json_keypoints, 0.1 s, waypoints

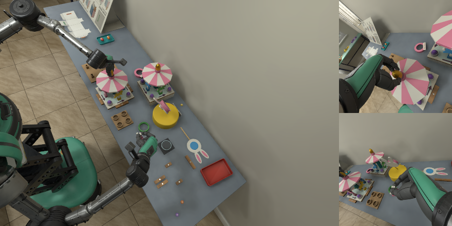R 519 -284 187, -2 80 -60, 100 2 -1, 0, tips 16 39 124, 17 55 125, 6 45 62, -10 42 56, -22 42 51. L 545 97 191, 0 0 -100, -50 -87 0, 19, tips 16 -32 124, 24 -66 125, 6 -64 125, -10 -43 56, -22 -41 51. Base. Camera 374 -568 950, 36 36 -86, 84 -53 13
{"right": {"points": [522.1, -379.8, 259.8, 509.4, -284.5, 187.4, 529.4, -284.1, 187.2], "thumb": [15.7, 38.9, 124.5], "index": [16.7, 54.9, 125.3], "middle": [6.3, 45.2, 62.3], "ring": [-10.1, 42.4, 56.2], "little": [-22.0, 42.0, 51.2]}, "left": {"points": [545.2, 96.7, 311.3, 535.0, 80.5, 191.3, 554.3, 113.9, 191.4], "thumb": [15.7, -31.7, 123.6], "index": [24.1, -66.0, 125.3], "middle": [6.3, -64.5, 124.7], "ring": [-9.8, -43.1, 55.8], "little": [-21.7, -41.4, 51.0]}, "base": [0.0, 0.0, 0.000]}

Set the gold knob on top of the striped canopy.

{"right": {"points": [521.4, -379.8, 259.9, 509.4, -284.3, 187.5, 529.4, -284.1, 187.3], "thumb": [17.2, 49.7, 121.0], "index": [18.3, 43.6, 121.2], "ring": [-10.2, 42.6, 55.8], "little": [-21.3, 41.1, 51.1]}, "left": {"points": [545.2, 96.4, 309.9, 538.9, 87.0, 189.8, 550.8, 107.6, 189.9], "thumb": [17.6, -50.9, 116.3], "index": [21.7, -54.5, 121.4], "middle": [5.9, -54.1, 120.7], "ring": [-9.9, -42.5, 56.0], "little": [-21.0, -40.6, 51.7]}, "base": [0.4, -0.5, 0.001]}
